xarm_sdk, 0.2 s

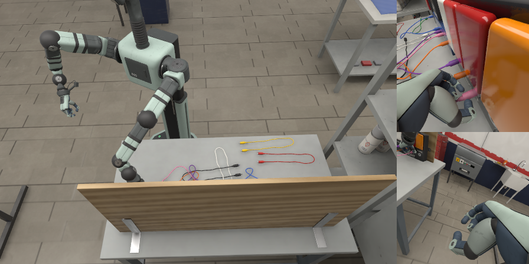R 405 -290 153, -11 41 -91, 97 26 0, 10, tips 14 24 91, 15 55 92, 5 37 63, -9 34 56. L 637 342 42, 59 16 -79, 51 -84 21, 10, tips 14 -23 91, 14 -55 92, 5 -36 61, -8 -33 56. Base. Camera 883 791 1247, -51 -30 -81, -48 88 -3
right.set_servo_cartesian([405.1, -289.7, 153.2, -179.9, -25.1, 105.1])
right.set_gripper_position(103)
right.move_thumb(14.4, 23.5, 90.8)
right.move_index(14.8, 55.1, 91.7)
right.move_middle(5.3, 36.6, 62.6)
right.move_ring(-8.5, 33.9, 55.9)
left.set_servo_cartesian([637.5, 342.0, 42.4, 165.3, -34.9, 39.8])
left.set_gripper_position(103)
left.move_thumb(14.4, -23.4, 91.0)
left.move_index(14.4, -55.2, 91.6)
left.move_middle(5.2, -36.2, 61.3)
left.move_ring(-8.4, -33.3, 55.5)
base.move(0.0, 0.0, 0.0)

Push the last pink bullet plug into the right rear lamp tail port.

right.set_servo_cartesian([403.7, -289.8, 153.8, -180.0, -25.1, 105.1])
right.set_gripper_position(105)
right.move_thumb(14.4, 22.9, 90.4)
right.move_index(14.8, 55.3, 91.8)
right.move_middle(5.3, 36.4, 63.1)
right.move_ring(-8.5, 33.8, 56.3)
left.set_servo_cartesian([620.8, 332.8, 62.8, 165.3, -34.4, 33.4])
left.set_gripper_position(110)
left.move_thumb(14.5, -22.5, 91.2)
left.move_index(14.0, -55.6, 91.6)
left.move_middle(5.2, -36.4, 62.8)
left.move_ring(-8.4, -33.3, 57.1)
base.move(-0.1, 0.0, 0.0)
